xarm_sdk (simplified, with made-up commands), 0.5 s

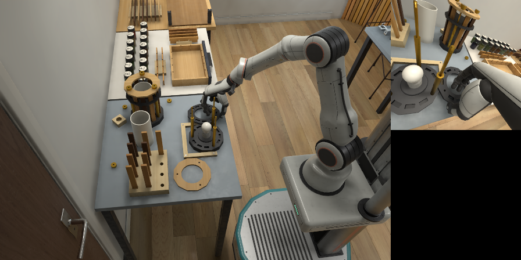R 407 -436 871, -2 19 -98, 82 -56 -13, 44, tips 21 33 176, 33 97 178, 9 99 177, -14 57 93, -30 56 84. Base. Camera 618 544 1950, -8 -63 -77, -99 12 0
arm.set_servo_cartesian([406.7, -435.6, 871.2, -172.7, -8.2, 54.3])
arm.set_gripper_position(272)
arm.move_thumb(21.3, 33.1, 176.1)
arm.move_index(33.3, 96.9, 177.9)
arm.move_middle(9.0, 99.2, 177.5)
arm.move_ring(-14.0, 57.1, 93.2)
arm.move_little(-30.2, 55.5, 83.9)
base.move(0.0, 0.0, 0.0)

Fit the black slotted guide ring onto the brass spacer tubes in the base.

arm.set_servo_cartesian([406.5, -435.1, 869.4, -172.6, -8.3, 54.3])
arm.set_gripper_position(277)
arm.move_thumb(21.8, 33.2, 177.1)
arm.move_index(33.5, 99.4, 178.1)
arm.move_middle(9.0, 99.2, 177.7)
arm.move_ring(-13.9, 57.0, 94.3)
arm.move_little(-30.4, 55.5, 84.3)
base.move(0.0, -0.1, 0.0)
